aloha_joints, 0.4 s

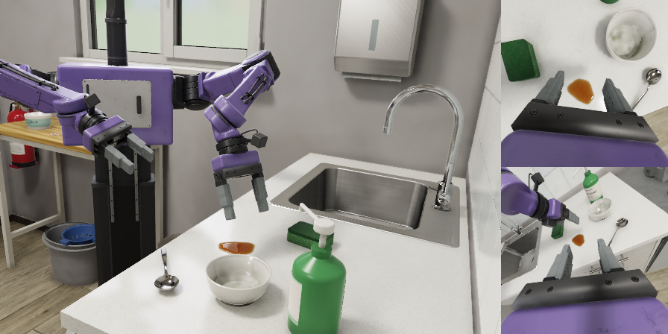R joints 118 31 60 113 27 26 95, 555 56 1096, 60 68 -43, 63 -73 -27, 48. L joints 118 37 51 83 71 70 43, 667 276 1013, 42 17 -89, 30 -95 -4, 73. Torso joints 773. Camera 1435 57 1348, -92 27 -29, 26 96 5
[2.054, 0.640, 0.882, 1.440, 1.232, 1.217, 0.743, 0.77, 2.065, 0.548, 1.053, 1.975, 0.473, 0.446, 1.656, 0.51, 0.773]

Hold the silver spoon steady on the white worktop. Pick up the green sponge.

[2.145, 0.860, 0.789, 1.494, 1.192, 1.263, 0.765, 0.77, 1.987, 0.158, 0.974, 1.501, 0.776, 0.598, 1.584, 0.51, 0.773]
